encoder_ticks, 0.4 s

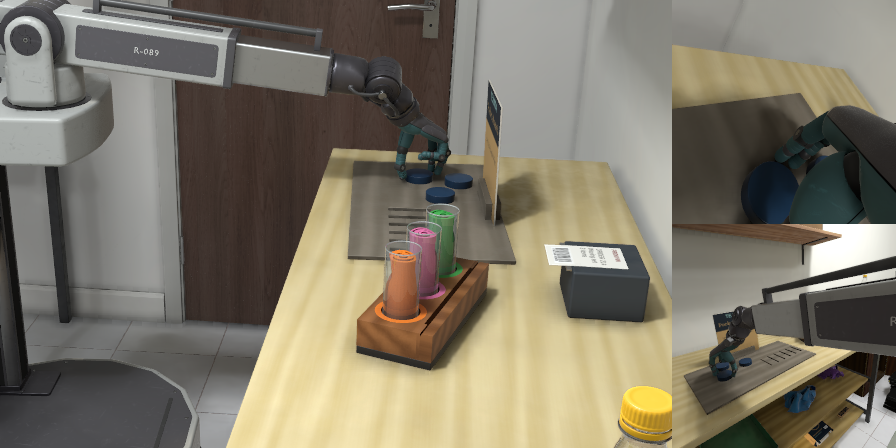R joints 0 83 155 24 -53 -39, 763 78 29, -2 3 -100, 86 51 -1, 61, tips 15 8 122, 24 81 123, 6 86 123, -8 32 78, -18 32 70. Torso joints 609. Base. Camera 605 -1795 668, 0 93 -38, 100 1 2
2046,2990,155,2323,1441,1603,61,15,8,122,24,81,123,6,86,123,-8,32,78,-18,32,70,609,0,0,2048

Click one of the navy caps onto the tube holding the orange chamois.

2045,2987,155,2323,1444,1601,51,15,14,122,24,80,123,6,78,123,-8,31,77,-18,32,70,609,0,0,2048
